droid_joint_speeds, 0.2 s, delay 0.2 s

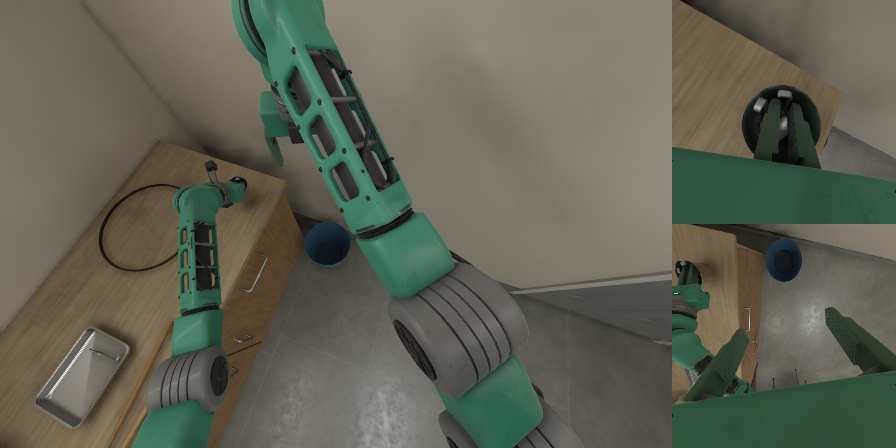R joints -26 43 60 10 119 149 145, 560 32 1161, 0 0 -100, 0 -100 0, 104. L joints 9 10 29 53 32 -62 -7, 691 292 871, 66 -11 -74, -17 -99 0, 12. Torso joints 352. Base. Camera 256 -5 1549, 36 -3 -93, -8 -100 0

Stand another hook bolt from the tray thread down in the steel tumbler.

[0.00, -0.01, 0.01, 0.00, 0.00, 0.00, 0.00, 0.00, 0.02, -0.17, 0.12, 0.17, 0.04, -0.15, 0.06, 0.87, 0.000, 0.000, 0.000, 0.00]
